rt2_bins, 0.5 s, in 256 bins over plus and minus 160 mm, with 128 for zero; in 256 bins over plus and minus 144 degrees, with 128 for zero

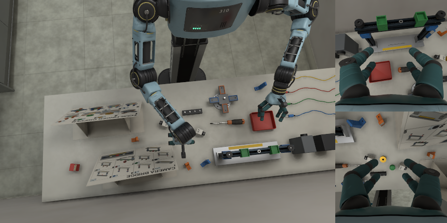R 522 -140 248, 0 0 -100, -6 -100 0, 53, tips 18 -34 131, 19 34 131, -19 34 131, -19 -34 131. L 458 309 252, 70 -11 -71, -15 -99 0, 73, tips 18 45 131, 19 -44 131, -19 -44 131, -19 45 131. Base. Camera 634 -224 1315, -23 3 -97, 11 99 1

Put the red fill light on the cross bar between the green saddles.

0 128 128 128 128 128 128 135 128 128 128 128 128 128 128 128 128 128 128 128 128 128 128 128 128 128 87 128 128 128 128 128 128 128 128 128 128 128 128 136 86 128
